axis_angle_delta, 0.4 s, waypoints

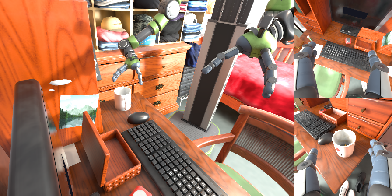R 584 -252 123, 77 40 -50, 47 -88 1, 126, tips 0 -75 146, 12 74 147, -12 74 147. L 697 231 350, 78 -5 -62, -7 -100 0, 126, tips 0 75 145, 12 -74 147, -12 -74 147. Camera 1116 263 510, -68 -48 -56, -62 79 7

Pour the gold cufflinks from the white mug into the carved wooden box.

right position: 0.0 0.0 0.0; rotation: 0.46 -0.69 -0.56 0.9; index: 0.0 0.0 0.0
left position: 0.0 0.0 0.2; rotation: 0.11 -0.91 0.40 0.5
